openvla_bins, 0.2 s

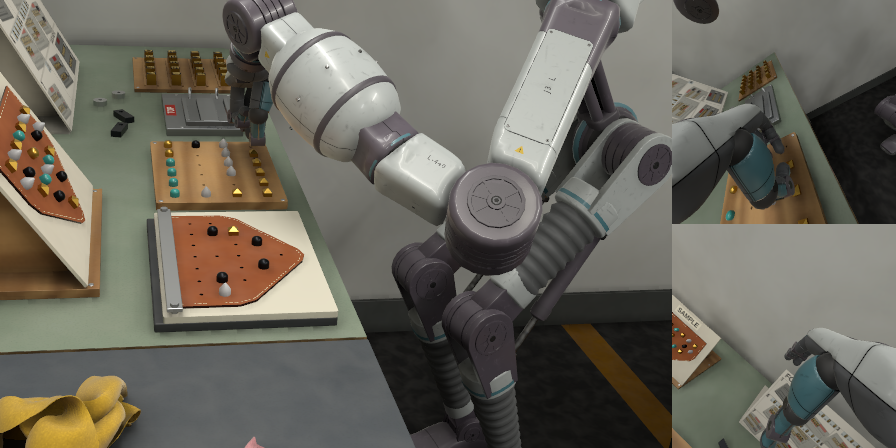R -398 -523 1428, -8 90 42, -91 10 -40, 119, tips 21 -14 152, 30 130 154, 6 130 155. L -138 -132 1554, -7 92 38, 32 38 -87, 7, tips 24 -38 133, 26 -78 135, 9 -54 93. Camera 1357, 8 -90 -42

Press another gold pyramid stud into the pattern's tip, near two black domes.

128 128 128 128 128 128 255 128 128 128 128 128 128 128 128 128 128 128 128 128 128 128 16 128 128 128 128 128 128 128 128 128
